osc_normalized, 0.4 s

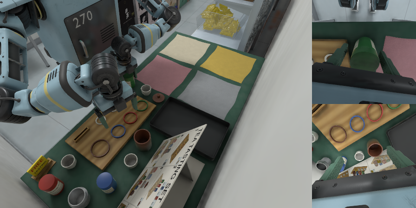R 438 -246 203, 0 1 -100, 26 97 1, 110. L 211 11 43, 1 0 -100, 18 98 0, 79. Base. Camera 777 -453 729, -40 48 -78, 80 60 -4

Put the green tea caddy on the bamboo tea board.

[0.000, 0.000, 0.000, 0.000, 0.000, 0.000, -1.00, 0.000, 0.000, 0.000, 0.000, 0.000, 0.000, -0.25, 0.000, 0.000, 0.000]
